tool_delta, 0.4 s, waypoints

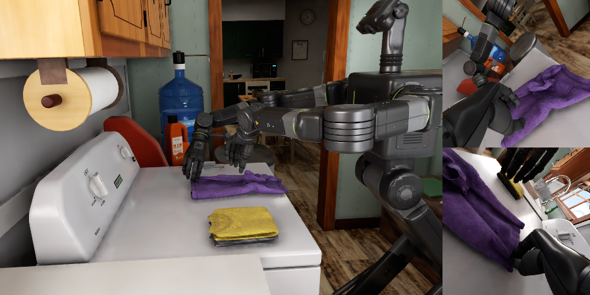R -106 431 1149, -23 97 -12, 2 -12 -99, 0, tips 15 40 125, 21 50 126, 6 49 126, -13 47 122, -28 49 109. L 55 350 1036, -18 98 7, 10 9 -99, 28, tips 15 -25 125, 21 -68 126, 4 -68 125, -12 -69 122, -27 -71 109. Base. Camera 1353, -1 26 96, 100 2 0

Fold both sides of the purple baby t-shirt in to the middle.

R500499501493501501500t505537479i497478489m499488494r500501500l500500500 L442511513506499499499t500500500i500500500m500500500r500500500l500500500 B500500500
